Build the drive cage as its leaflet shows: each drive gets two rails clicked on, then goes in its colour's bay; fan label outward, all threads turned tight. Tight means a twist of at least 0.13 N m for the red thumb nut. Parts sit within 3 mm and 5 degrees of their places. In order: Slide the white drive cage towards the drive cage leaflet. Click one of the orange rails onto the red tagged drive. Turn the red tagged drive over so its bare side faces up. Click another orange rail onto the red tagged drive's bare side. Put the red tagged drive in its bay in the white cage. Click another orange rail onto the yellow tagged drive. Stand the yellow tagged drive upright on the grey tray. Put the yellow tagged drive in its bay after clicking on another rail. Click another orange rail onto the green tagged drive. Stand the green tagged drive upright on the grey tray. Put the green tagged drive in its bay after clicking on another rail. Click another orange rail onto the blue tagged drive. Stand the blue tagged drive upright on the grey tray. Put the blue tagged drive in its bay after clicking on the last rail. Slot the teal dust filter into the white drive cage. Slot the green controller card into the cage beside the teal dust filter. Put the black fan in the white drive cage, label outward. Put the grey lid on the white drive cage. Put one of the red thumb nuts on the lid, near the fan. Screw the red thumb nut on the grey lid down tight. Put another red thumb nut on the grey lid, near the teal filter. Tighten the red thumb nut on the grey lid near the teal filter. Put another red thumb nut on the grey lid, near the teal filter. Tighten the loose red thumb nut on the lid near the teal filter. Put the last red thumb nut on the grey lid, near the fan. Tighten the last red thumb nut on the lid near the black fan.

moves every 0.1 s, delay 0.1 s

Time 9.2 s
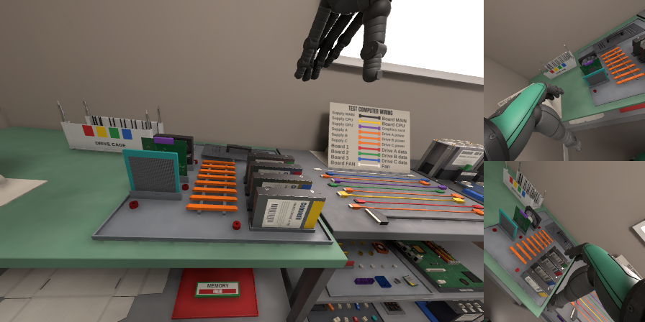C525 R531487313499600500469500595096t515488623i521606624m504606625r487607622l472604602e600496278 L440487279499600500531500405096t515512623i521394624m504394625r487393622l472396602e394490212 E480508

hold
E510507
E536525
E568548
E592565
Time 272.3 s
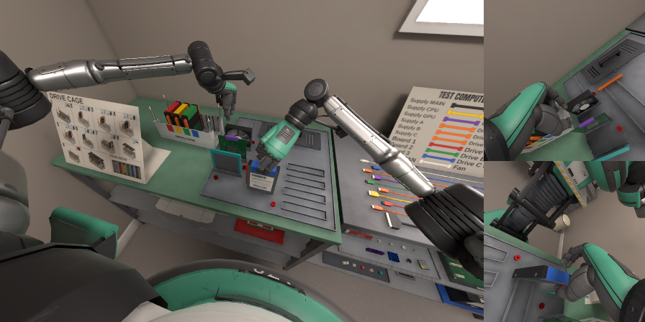C549 R522591331471594518446500416045t515517624i523576626m506577625r490540566l478539559e587561275 L492577374500600500471500404009t515470624i515437625m506456575r490460566l479461559e408524312 E517549

R503501500500479500500e493479514
R503500501500489500500
hold
hold
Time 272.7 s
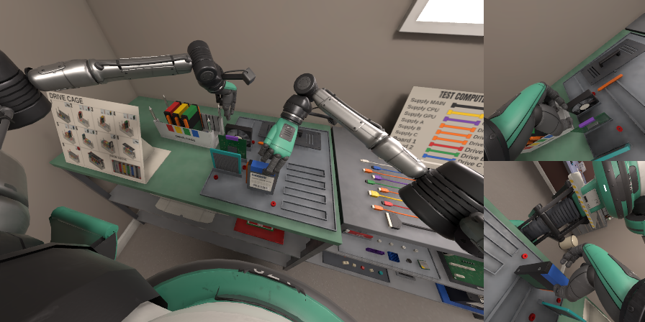C549 R523591331467594510470500404045t515517624i523576626m506577625r490540566l478539559e583554280 L492577374500600500471500404009t515470624i515437625m506456575r490460566l479461559e408524312 E517549

hold
hold
R499501500
hold
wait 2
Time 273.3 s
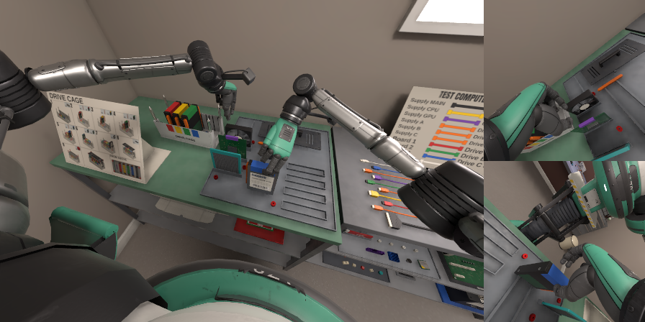C549 R522591331467594510471500404045t515517624i523576626m506577625r490540566l478539559e582554281 L492577374500600500471500404009t515470624i515437625m506456575r490460566l479461559e408524312 E517549

R498505501t500502500i500499500
R496510503500501499500t501508499i500496499m500497499r500500499l501500499e498497502
R495513503t500502500i500499500m500499500r499500500l501500500e499494503
R496512502t501508499i500496500m500496500r500500499l500500499e500494502
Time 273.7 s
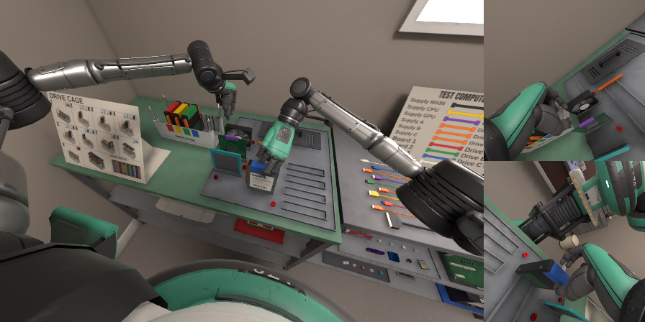C549 R521594332468594510470500405039t515521624i523574625m506575625r490540565l479539559e582554281 L492577374500600500471500404009t515470624i515437625m506456575r490460566l479461559e407523312 E517549

R496511501t500498500i500501500m500499500r500500501l500500501e499496502
R497510500m500499500e499498501
R498506500e500499500
Rt500502500i500498500m500498500
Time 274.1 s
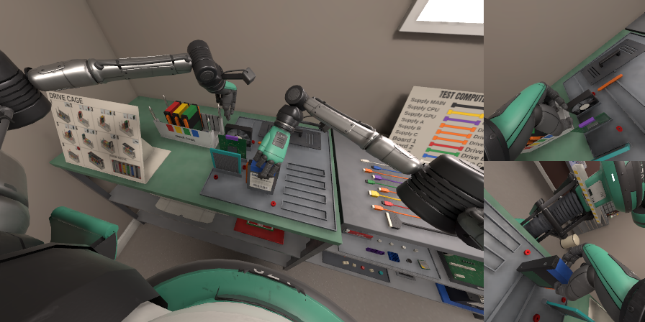C549 R520599332468594510470500405038t515521624i523574625m506574625r490540566l479539560e581552282 L492577374500600500471500404009t515470624i515437625m506456575r490460566l479461559e407524312 E517549

Rt500504500i500496500m500496500
R500499500500501500500
Rt500503500i500496500m500496500
R500500500500499500500t500503500i500496500m500496500
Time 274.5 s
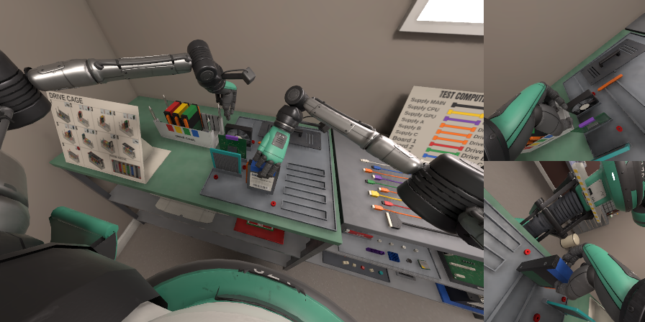C549 R519599333468594511469500405031t515524624i523571625m506570625r490540566l479539560e581552282 L492577374500600500471500404009t515470624i515437625m506456575r490460566l479461559e408523312 E517549

Ri500496500
Rt500503500i500496500m500496500
Rt500503500i500496500m500496500
Rt500503500i500496500m500496500
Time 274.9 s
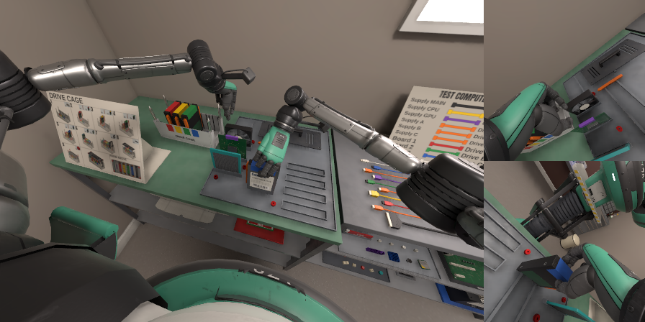C549 R519599333468594510470500405025t515527624i523566625m506566625r490540566l479539560e581551282 L492577374500600500471500404009t515470624i515437625m506456575r490460566l479461559e408523312 E517549

Rt500504499i500499499m500499499
Rt501514496i499495498m500495498r500500497l500500498
Rt502523492i499491497m500491496
R500499500t502523492i499489497m500489496r500500497l501500497
R501493499t502523492i499488496m499488495r500500497
R501486499500501500500r500500497l501501498
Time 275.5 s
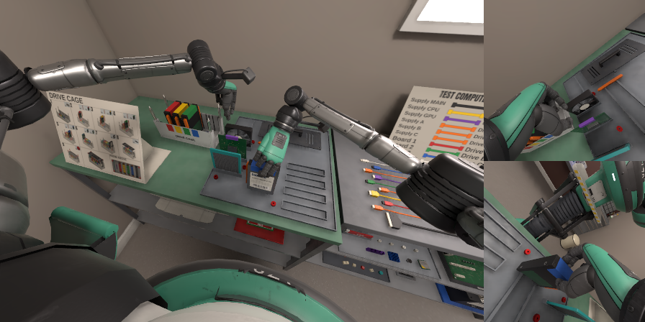C549 R519599333468594510470500405021t516530623i524566625m506565625r490540563l479539558e581552282 L492577374500600500471500404009t515470624i515437625m506456575r490460566l479461559e408523312 E517549

R500483500500506500500r500500497l500500498
R500483499500513500500i498488497r500500497l500500498
R500489498500522500500
R500494498500529500500r500501497l500501498
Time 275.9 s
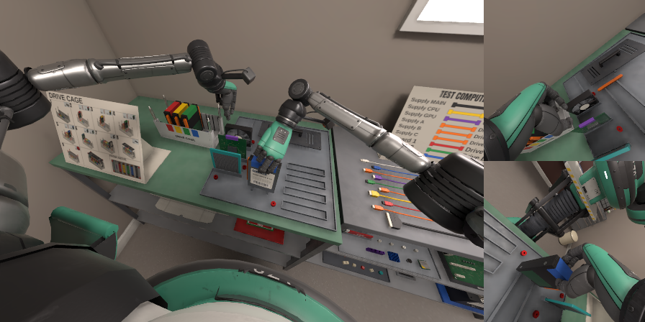C549 R520594333469594513461500408021t516529624i524565625m506565625r490540560l479540555e584551281 L492577374500600500471500404009t515470624i515437625m506456575r490460566l479461559e407523311 E517549

R500497499500531500500e525505483
R499497499500532500500
R498497499499532500500r499501499l500501498
R498498499499532500500
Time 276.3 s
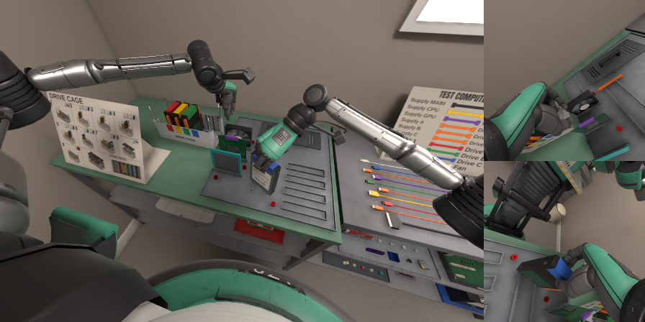C549 R520593333479595525424500435021t516529624i524565625m505565625r491541558l479541553e594553274 L492577374500600500471500404009t515470624i515437625m506456575r490460566l479461559e407524312 E517549

R499497500500532500500e519499485
R499497500499532500500r500501499
R499497501499532500500
R498497501499532500500
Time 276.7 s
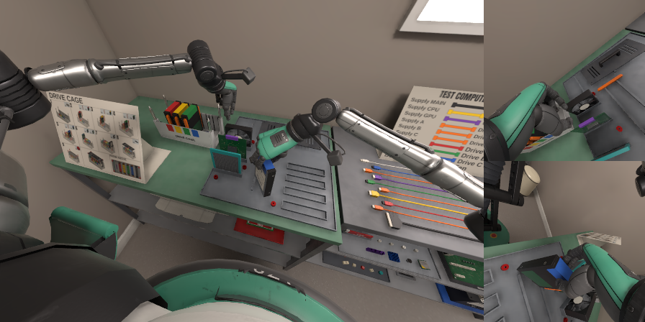C549 R520593334493595529403500478021t516529624i524565625m505565625r490542557l478542551e602553267 L492577374500600500471500404009t515470624i515437625m506456575r490460566l479461559e407523312 E517549

R498497502499532501500
R499497502499532501500
R499498502498532501500
R499497503498532501500
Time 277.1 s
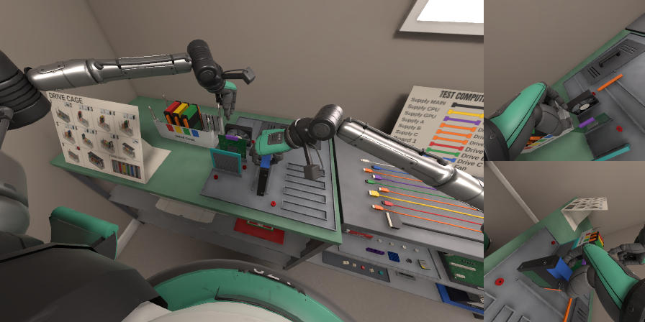C549 R520593335507596527403500525021t516529624i524565625m505565625r490542556l478542551e605553265 L492577374500600500471500404009t515470624i515437625m506456575r490460566l479461559e407523312 E517549

R501497503499532501500
R503497502499532501500
R506498501499532501500e493504504
R509498501499532501500e492504505
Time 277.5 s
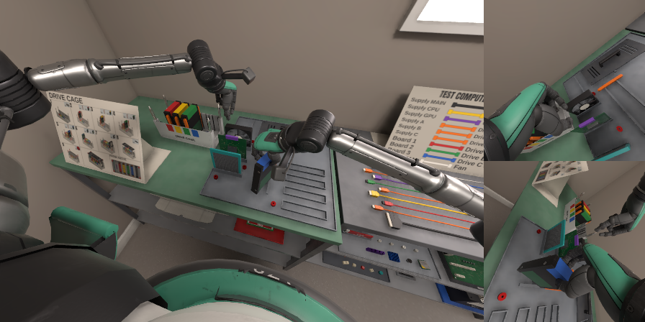C549 R521593335515597520422499563021t516529624i524565625m505565625r490542556l478542551e603555266 L492577374500600500471500404009t515470624i515437625m506456575r490460566l479461559e407523311 E517549

R512498500500532502500e493506503
R515499499500532502500e493507503
R517498499499532501500e492506504
R517498499499532501500e490506505
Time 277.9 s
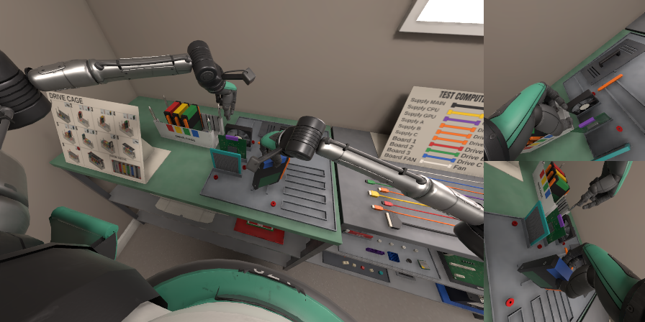C549 R526593335519598509465498594021t516529624i524565625m505565625r490542556l478542551e600558267 L492577374500600500471500404009t515470624i515437625m506456575r490460566l479461559e408524312 E517549

R517498499500533502500e489505506
R516499499499531502500t501523492m500489496r500501499e489505506
R513499499499525501500e490505505
R510499499499518500500e492503504
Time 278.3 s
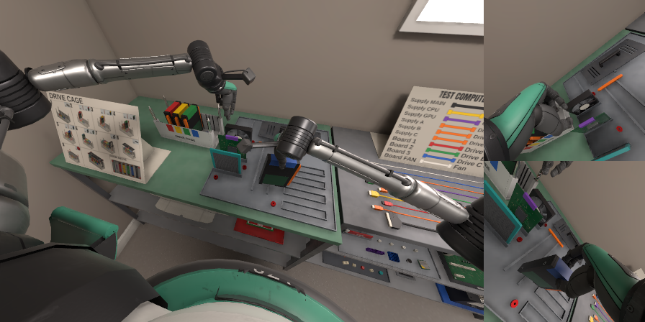C549 R534593335517599499512499599021t516529624i524565625m506565625r490542556l478542551e596561269 L492577374500600500471500404009t515470624i515437625m506456575r490460566l479461559e407524312 E517549

R505498499499510499500e496501503
R502498499e499500502
R500498499500500500500e500499501
hold
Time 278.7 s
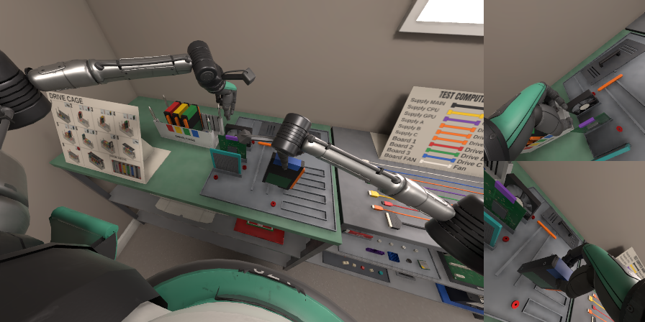C549 R536594334516599495529500596021t516529624i524565625m506565625r490543556l478542551e594562270 L492577374500600500471500404009t515470624i515437625m506456575r490460566l479461559e407524312 E517549

R500497499
hold
hold
hold
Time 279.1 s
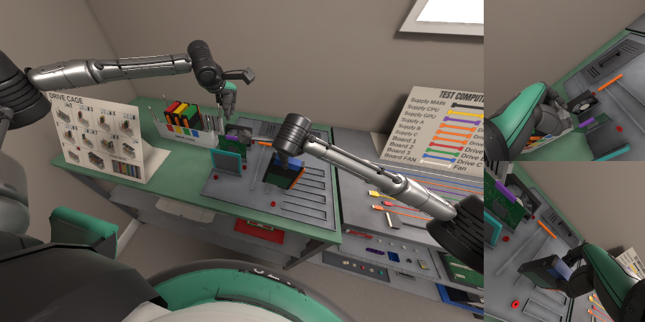C549 R536594334516599496529500596021t516529624i524565625m506565625r490543556l478542551e594562269 L492577374500600500471500404009t515470624i515437625m506456575r490460566l479461559e407524312 E517549

hold
R500497499
hold
hold
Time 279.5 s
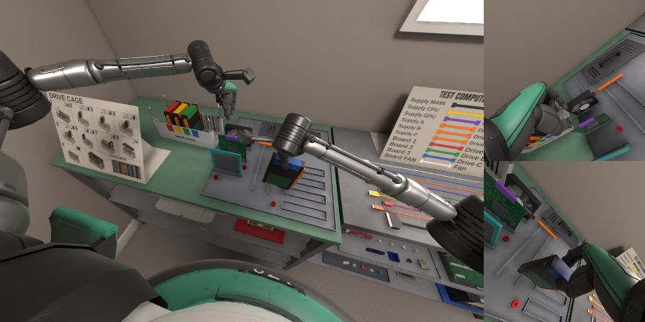C549 R536594334516599495529500596021t516529624i524565625m506565625r490543556l478542551e594562269 L492577374500600500471500404009t515470624i515437625m506456575r490460566l479461559e407524311 E517549

hold
R498502500501499502500
R498506500502499505500
R505506497503499507500
R514503495503500508500
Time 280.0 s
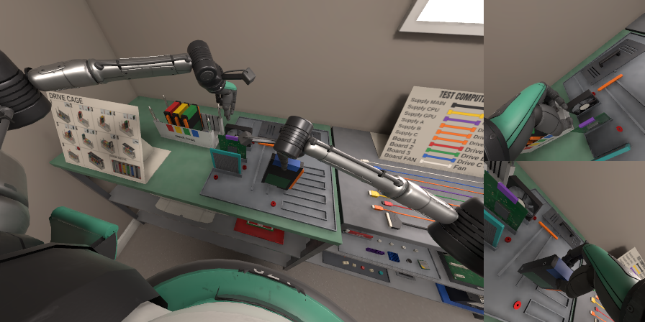C549 R536595334513599497528499596021t516529624i524565625m506565625r490543556l478542551e595563268 L492577374500600500471500404009t515470624i515437625m506456575r490460566l479461559e408524311 E517549

R523500492503500510500
R529499490504500513500
R532501489504500514500
R532505489503500514500
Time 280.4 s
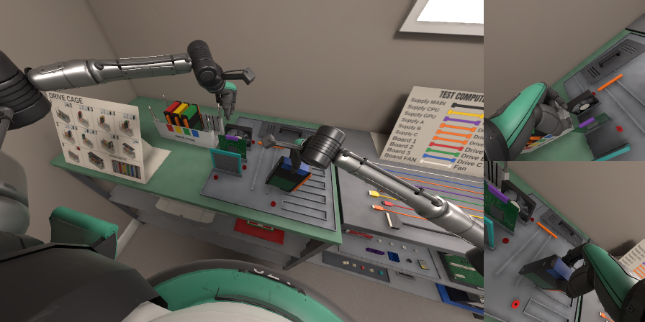C549 R544597332498600503528498596020t515529624i524565625m506565625r490543556l478542551e606564255 L492577374500600500471500404009t515470624i515437625m506456575r490460566l479461559e408524311 E517549

R532511490503500514500e528488453
R531516491503500514500e524485454
R529521491502500514500
R527525491502500515500 L502501502
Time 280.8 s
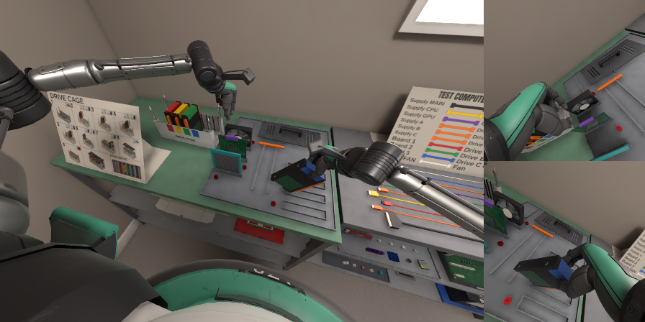C549 R558598328478597510528497596020t514529624i524564625m506565625r490543556l478542551e618559236 L492577374500600500471500404009t515470624i515437625m506456575r490460566l479461559e408524312 E517549

R524529492503500515500 L509503505
R522529493503500514500 L519506508
R520525494503500513500 L532510512
R517521495503500512500 L542512514e540502520
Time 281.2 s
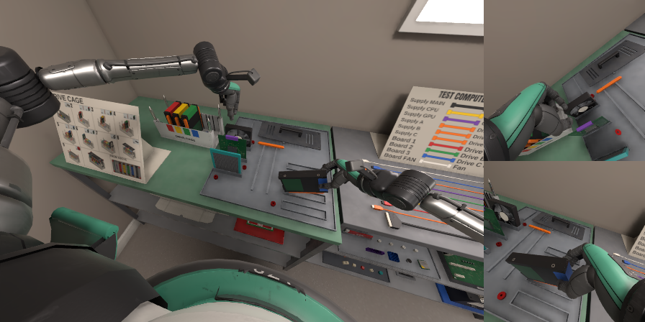C549 R568608324457589515528498596020t513529624i524564625m506565625r490543556l478542551e623553220 L496578376500600500471500404009t515470624i515437625m506456575r490460566l479461559e411524314 E517549

R512517496502500509500t505523492m500488494 L547513515e546500519
R509515497501501506500 L547514516
R506512498501501505500 L547514516
R505510497501500505500 L545516515
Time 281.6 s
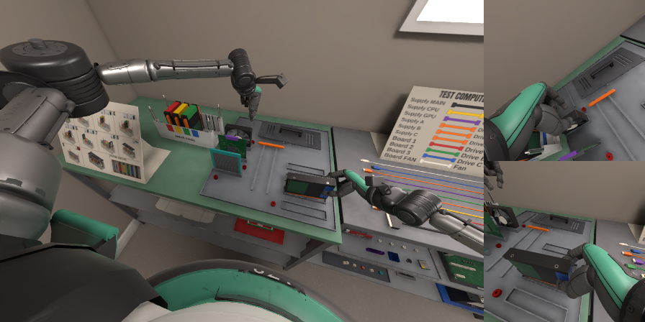C549 R573616323445582518529498596020t514529624i524564625m507565625r490543556l478542551e623552216 L516584382500600499471499404009t515470624i515437625m506456575r490460566l479461559e430525322 E517549

R503505498 L541523514
L535532512
L525541509
L514548505e525522496
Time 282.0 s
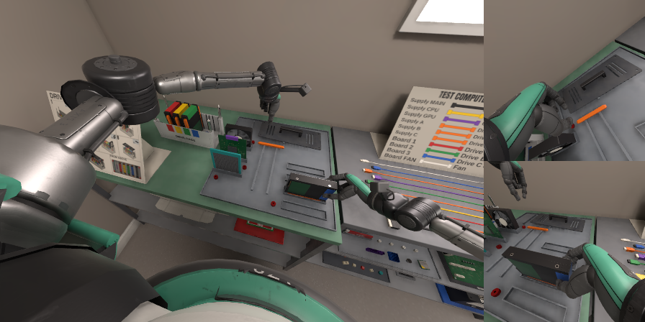C549 R575618323441579520529497596020t514529624i524564625m507565625r490543556l478542551e623551215 L534594388500600499471499404009t515470624i515437625m506456575r490460566l479461559e452532324 E517549

Rt505523492 L505551502e517522495
L501549501502500500500e513524494
L499541500e509521494
L499529500
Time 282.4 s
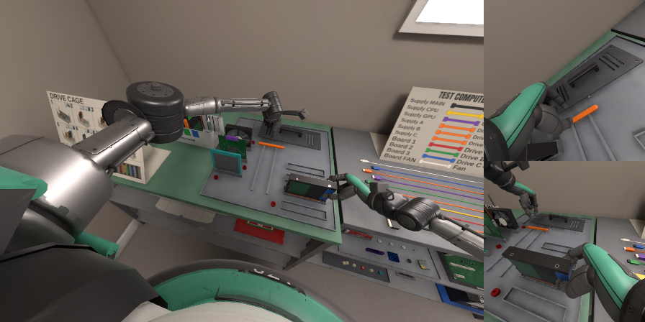C549 R575619323441579520529498596020t515529624i524564625m507565625r490543556l478542551e623552215 L538615389500600499471499404009t515470624i515437625m506456575r490460566l479461559e461542322 E517549

L499515501
hold
hold
hold
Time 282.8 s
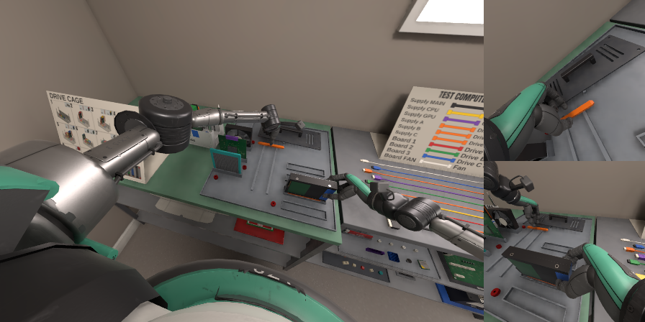C549 R575618322441579520529498596020t515529624i524564625m507565625r490543556l478542551e623551215 L538623389500600500471500404009t515470624i515437625m506456575r490460566l479461559e463546320 E517549

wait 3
L501500501
hold
Rt506523492
hold
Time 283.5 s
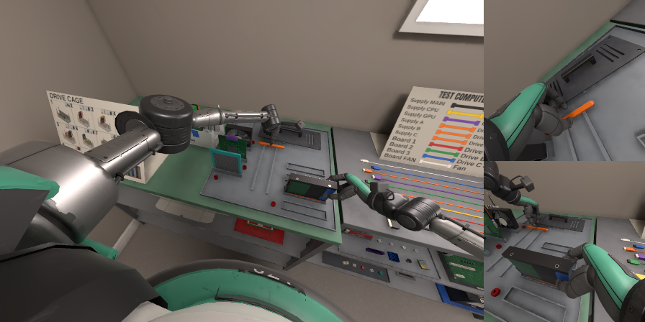C549 R575618322441579520529497596020t515529624i524564625m507565625r490543556l478542551e623551215 L538623389500600500471500404009t515470624i515437625m506456575r490460566l479461559e463546320 E517549

L499501500
L499507500
L499513500
L500514500
L500511500
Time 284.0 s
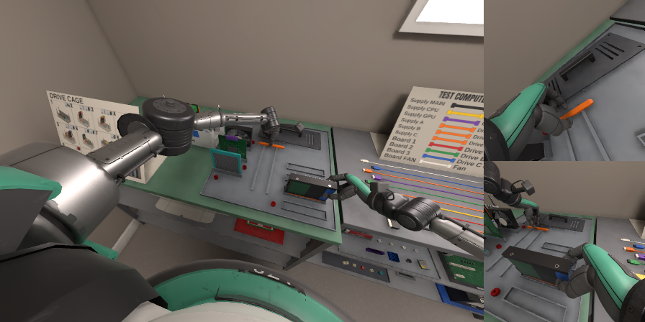C549 R575618322442579520529497596021t515529624i524564625m507565625r490543556l478542551e623551215 L538626389500600500471500404009t515470624i515437625m506456575r490460566l479461559e464548320 E517549

L500506500
L500502500t500497500i500503500
Lt500495500i500505500
Lt500495500
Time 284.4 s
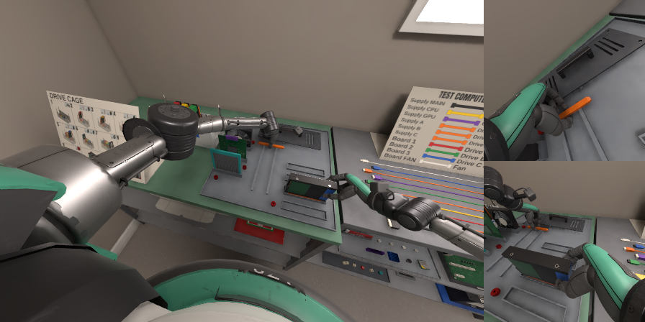C549 R575618322442579520529498596021t515529624i524564625m507565625r490543556l478542551e623551215 L538629389500600500471500404008t515470624i515437625m506456575r490460566l479461559e465550319 E517549

Lt500495500i501505500
Lt500495500i501505500
Lt501497499i501503499m500500499
L500498500t501493497i501507497m500500498r500500498l500500499
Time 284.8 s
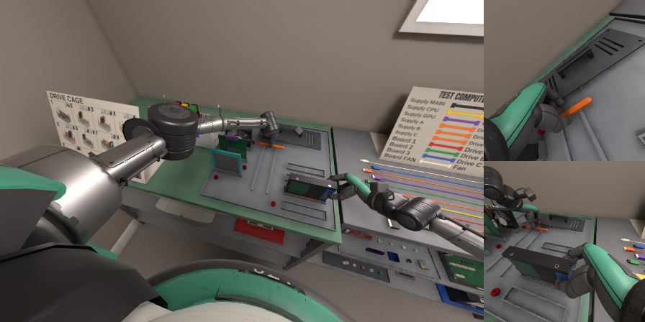C549 R575618322442579520529498596021t515529624i524564625m507565625r490543556l478542551e623551215 L538629389500600500471500404002t515466625i516441626m506457575r490460566l479461559e465550319 E517549

L500492500t501489496i501511496m500500497r500500497l500500497
L500483500i501511496m500500497l501500497
L500472500499499500500i502511496m500500497r500500497
L499464501m500500497r500500497l501499498e488479507
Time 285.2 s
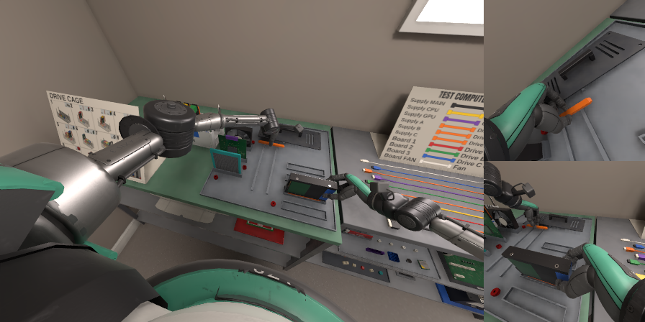C549 R575618322441579520529498596021t516529624i524564625m507565625r490543556l478542551e623551215 L537626389500600500471500404000t515465624i516443625m506456572r490460564l479461557e463548320 E517549

L499456501t501489496m500500497l500500498e486474507
Rt507524492 L498451500m500500497r500500497l500500498e485474506
L498449497m500500497l500500498e485475505
L500452492m500500497r500499497l500499498e486476503
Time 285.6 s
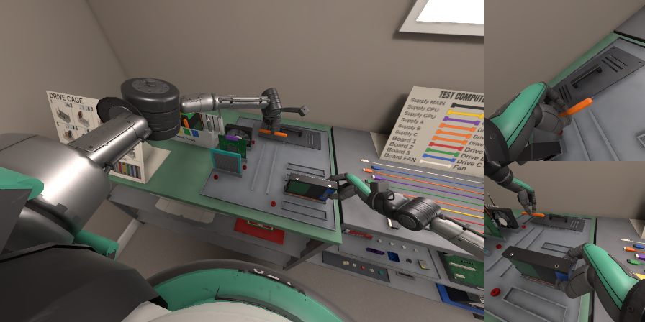C549 R575618322442579520529498596021t516529624i524564625m507565625r490543556l478542551e623551215 L537607390500600500472500404000t515465624i516443625m506456568r490460561l479460555e458538323 E517549

L505467476e487482502
L511481461499501500500t502489497m500500497r500499498l500499498e488487501
L513494453e493493501
L514500451498500501500m500499498r500499498e498496500
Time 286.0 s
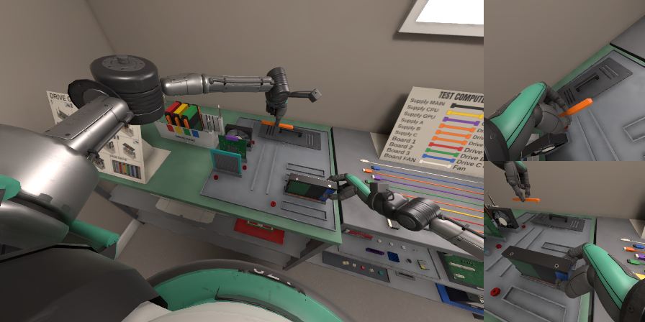C549 R575619322442579520529498596021t516529624i524564625m507565625r490543556l478542551e623552215 L538593382500600500471500404000t515465624i516443625m506456566r490459558l479459553e452530324 E517549

L514502451e503498500
L515503451e507499500
L515504450498500500500m500500499r499498499l500499499e508501500
L514503450e511500499
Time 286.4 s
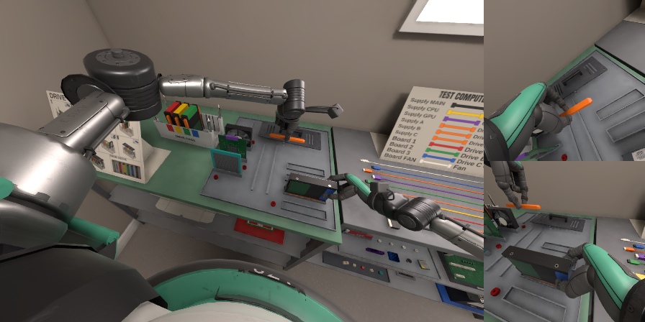C549 R575618322442579520529498596020t516529624i524564625m507565625r490543556l478542551e623551215 L544592359500600499471499404001t515465624i516443625m507455563r490458556l478459551e452528324 E517549

L514502451498501501500e513500499
L516503452e519501498
L521510456e528506496
L528510465
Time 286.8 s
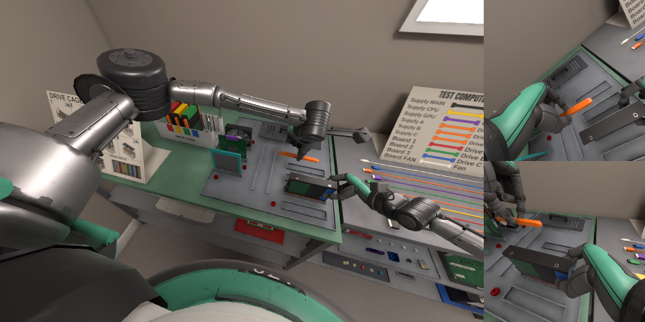C549 R575618322442579520529498596021t517529624i524564625m507564625r490543556l478542551e623551215 L550594337499600497470497405001t515465624i516443625m507455563r490457556l478458551e458529324 E517549

L527513477
L521511489499500500500
L511505496
L503501499
